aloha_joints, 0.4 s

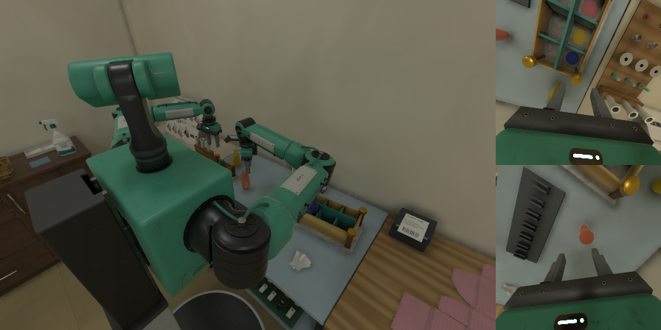R joints 82 -6 -85 80 -99 94 -44, 517 180 158, 0 0 -100, 77 63 -1, 52. L joints 91 74 -93 104 89 -87 40, 537 467 179, 2 0 -100, -17 98 0, 49. Torso joints 660. Base. Camera -91 -458 772, 57 60 -56, 70 -71 -6
[1.591, 1.298, -1.619, 1.816, 1.554, -1.521, 0.694, 0.45, 1.428, -0.104, -1.485, 1.393, -1.728, 1.644, -0.773, 0.48, 0.660, 0.000, 0.000, 0.000]

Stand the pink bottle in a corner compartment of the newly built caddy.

[1.592, 1.297, -1.619, 1.817, 1.554, -1.522, 0.696, 0.45, 1.413, -0.180, -1.509, 1.292, -1.750, 1.605, -0.817, 0.48, 0.660, 0.000, 0.000, 0.000]
